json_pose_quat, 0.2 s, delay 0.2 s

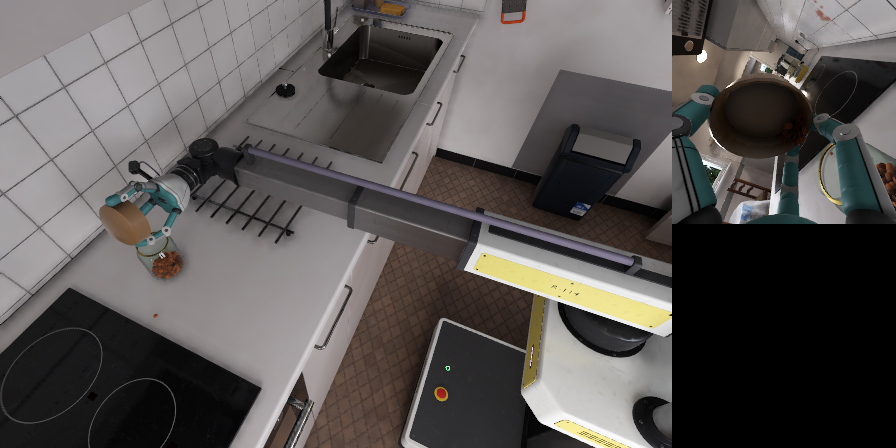R 966 274 1069, -1 100 3, 1 3 -100, 78, tips 0 -82 142, 18 23 149, -17 23 149. Camera 403 500 1641, 27 -56 -78, -91 -42 -1
{"arm": {"position": [0.966, 0.274, 1.069], "rotation": [0.716, -0.698, -0.006, -0.002], "gripper": 0.078, "thumb": [0.000, -0.082, 0.142], "index": [0.018, 0.023, 0.149], "middle": [-0.017, 0.023, 0.149]}}

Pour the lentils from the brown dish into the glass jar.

{"arm": {"position": [0.966, 0.274, 1.052], "gripper": 0.063, "thumb": [0.000, -0.072, 0.145], "index": [0.015, 0.012, 0.147], "middle": [-0.014, 0.014, 0.147]}}
